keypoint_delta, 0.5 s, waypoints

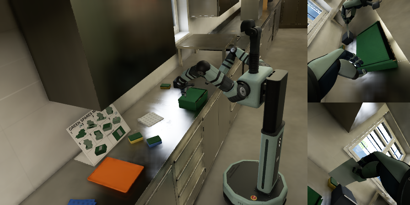R 220 890 2007, -76 51 41, -44 -86 25, 0, tips 13 37 103, 18 45 105, 4 45 105, -10 41 101. L 125 930 1751, 6 100 -2, -7 -1 -100, 16, tips 13 -25 105, 18 -53 105, 4 -54 105, -10 -54 102. Base. Camera 1975, -7 48 87, 99 14 0

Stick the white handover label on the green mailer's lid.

R509495491498498501499498501t502511496i499491496m500496498r500500500 L509495491497500498498499507i500500500m500500500r500500500 B436517449
